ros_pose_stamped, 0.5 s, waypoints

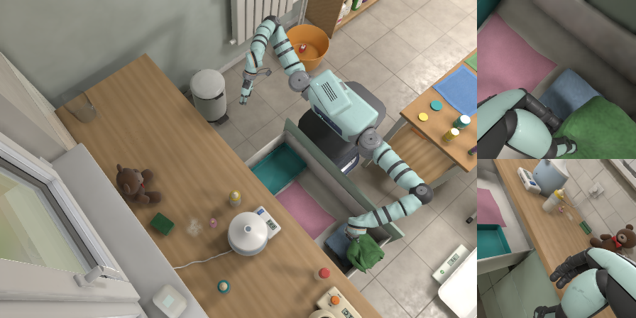R 416 -312 409, 0 0 -100, 92 40 0, 36, tips 13 15 104, 17 64 105, 3 64 106. L 438 492 162, 0 68 -73, 0 73 68, 5, tips 15 -23 105, 18 -40 105, 3 -41 107. Base. Camera 1020 364 1883, -23 -29 -93, -76 65 -1
right_pose: {position: {x: 0.4159, y: -0.3116, z: 0.4092}, orientation: {x: 0.550, y: 0.835, z: -0.001, w: 0.001}}
right_gripper: {position: 0.0361}
right_thumb: {thumb_x: 0.0126, thumb_y: 0.0150, thumb_z: 0.1042}
right_index: {index_x: 0.0174, index_y: 0.0636, index_z: 0.1050}
right_middle: {middle_x: 0.0032, middle_y: 0.0637, middle_z: 0.1056}
left_pose: {position: {x: 0.4383, y: 0.4924, z: 0.1624}, orientation: {x: 0.001, y: -0.931, z: -0.365, w: 0.000}}
left_gripper: {position: 0.0051}
left_thumb: {thumb_x: 0.0146, thumb_y: -0.0230, thumb_z: 0.1052}
left_index: {index_x: 0.0182, index_y: -0.0405, index_z: 0.1050}
left_middle: {middle_x: 0.0031, middle_y: -0.0409, middle_z: 0.1066}
base: {forward: 0.0000, left: 0.0000, turn_left: 0.000}

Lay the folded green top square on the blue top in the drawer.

right_pose: {position: {x: 0.4160, y: -0.3118, z: 0.4091}, orientation: {x: 0.550, y: 0.835, z: 0.000, w: 0.000}}
right_gripper: {position: 0.0360}
right_thumb: {thumb_x: 0.0126, thumb_y: 0.0151, thumb_z: 0.1042}
right_index: {index_x: 0.0179, index_y: 0.0637, index_z: 0.1051}
right_middle: {middle_x: 0.0033, middle_y: 0.0637, middle_z: 0.1056}
left_pose: {position: {x: 0.4335, y: 0.4523, z: 0.0905}, orientation: {x: 0.006, y: -0.927, z: -0.374, w: 0.001}}
left_gripper: {position: 0.0005}
left_thumb: {thumb_x: 0.0183, thumb_y: -0.0660, thumb_z: 0.0818}
left_index: {index_x: 0.0132, index_y: -0.0140, index_z: 0.0884}
left_middle: {middle_x: 0.0052, middle_y: -0.0249, middle_z: 0.0962}
